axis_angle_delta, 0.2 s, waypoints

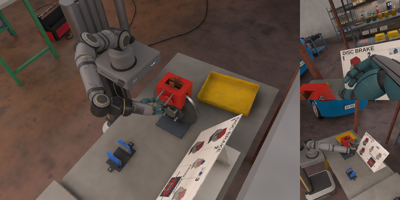R 509 -211 311, 1 89 -46, 100 -3 -4, 12, tips 13 28 104, 18 51 105, 4 54 105. Base. Camera 894 -592 993, -48 42 -77, 76 64 -12

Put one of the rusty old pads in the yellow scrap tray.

position: -0.5 1.4 0.5; rotation: -0.33 0.30 -0.90 11.7; gripper: 1.5; thumb: 0.0 -0.3 0.1; index: 0.0 0.2 0.0; middle: 0.0 -0.1 0.1
base: 0.0 0.0 0.0
